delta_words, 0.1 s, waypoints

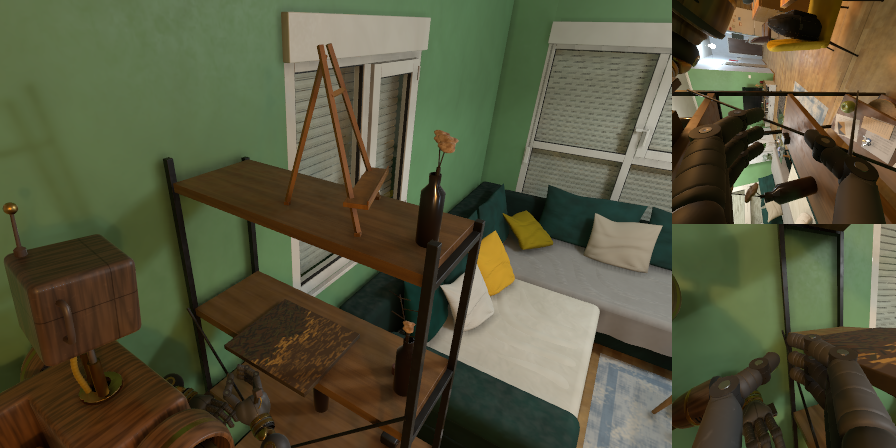R -269 904 831, -57 -22 79, 81 0 58, 9, tips 0 -14 145, 23 13 147, 0 12 146, -23 13 147. L -319 1135 836, 85 30 -43, -27 95 14, 46, tips 0 33 145, 23 -31 147, 0 -31 147, -23 -31 147. Camera 2211, 1 45 89, 100 -1 0

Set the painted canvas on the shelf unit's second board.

R right 6 away 8 tipaway 0 open 1t500500500i500500500m500500500r500500499 L near 1 tipright 1 close 1t500500500i500501500m500500500r500500500
